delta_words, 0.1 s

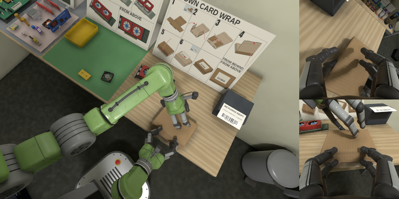R 78 681 87, 54 49 68, 78 0 -62, 56, tips 18 -36 147, 18 36 147, -18 35 146, -18 -38 146. L 155 664 167, 45 83 -32, -10 -30 -95, 56, tips 18 36 147, 18 -36 147, -18 -41 146, -18 36 147. Base. Camera 717, 2 94 35, 100 -2 0

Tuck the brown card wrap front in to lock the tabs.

R right 6 up 1 away 7 tipaway 1 cw 1 tipright 1 open 1i500500500m500500501r500496503 L left 3 down 6 near 4 tipnear 1 ccw 1 tipleft 1 open 1t500500500i500500500m500521497r500500500 B500500500
